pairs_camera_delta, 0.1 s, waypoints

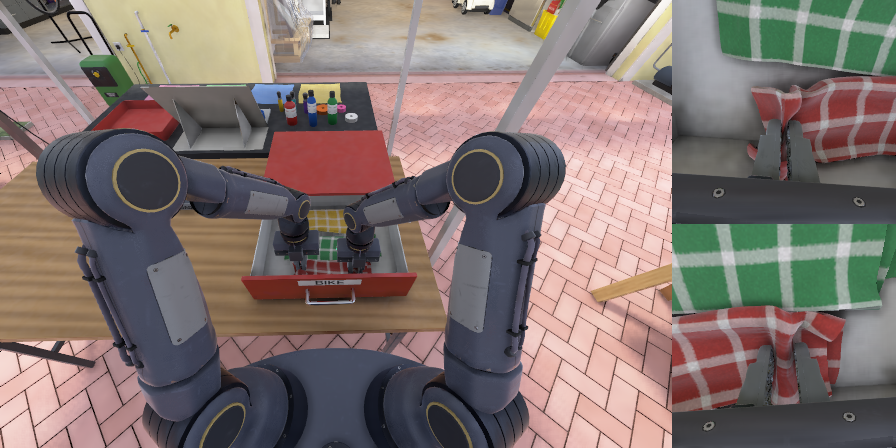R 57 137 728, -2 71 70, 100 0 3, 18. L -98 116 696, 1 71 70, 100 -2 1, 5. Base. Head 0 52. Camera 693, 0 -62 -78

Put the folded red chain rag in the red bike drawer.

R: position x=+3 y=+0 z=+2 rotation rx=-0.4 ry=-0.1 rz=-0.1 grip=+5 | L: position x=+0 y=+0 z=+0 rotation rx=+0.4 ry=+0.0 rz=+0.5 grip=-5 | base forward=+0 left=+0 turn_left=+0.0 | head pan=+0.3 tilt=-0.1
